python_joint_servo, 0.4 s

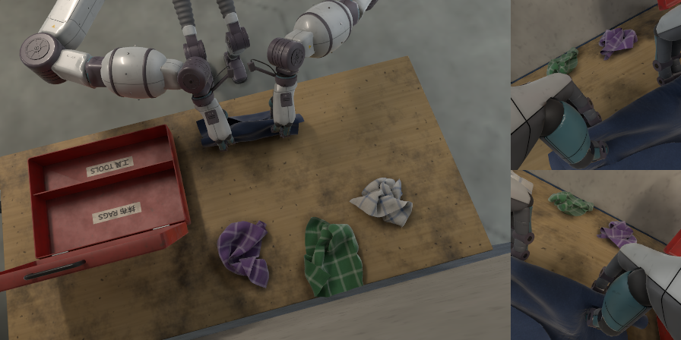R joints 122 44 -86 112 -126 76 -101, 786 -87 865, 1 13 -99, 100 -9 0, 12, tips 21 36 153, 30 69 155, 5 67 154. L joints 106 42 -65 110 52 -78 60, 796 75 865, -1 -14 -99, -100 10 0, 17, tips 22 -31 153, 30 -64 154, 6 -74 156. Torso joints 282. Base. Camera 1272 -104 2020, -29 6 -96, 30 95 -4
right.servo_j([2.138, 0.777, -1.507, 1.962, -2.205, 1.319, -1.757])
right.gripper.move(0.012)
right.move_thumb(0.021, 0.036, 0.153)
right.move_index(0.030, 0.069, 0.155)
right.move_middle(0.005, 0.067, 0.154)
left.servo_j([1.854, 0.727, -1.143, 1.911, 0.909, -1.368, 1.041])
left.gripper.move(0.017)
left.move_thumb(0.022, -0.031, 0.153)
left.move_index(0.030, -0.064, 0.154)
left.move_middle(0.006, -0.074, 0.156)
torso.move(0.282)
base.move(0.000, 0.000, 0.000)

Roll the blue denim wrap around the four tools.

right.servo_j([2.138, 0.778, -1.506, 1.963, -2.203, 1.317, -1.758])
right.gripper.move(0.000)
right.move_thumb(0.023, 0.054, 0.148)
right.move_index(0.029, 0.056, 0.150)
right.move_middle(0.006, 0.063, 0.152)
left.servo_j([1.855, 0.727, -1.143, 1.911, 0.911, -1.371, 1.041])
left.gripper.move(0.002)
left.move_thumb(0.023, -0.049, 0.149)
left.move_index(0.029, -0.053, 0.151)
left.move_middle(0.006, -0.065, 0.152)
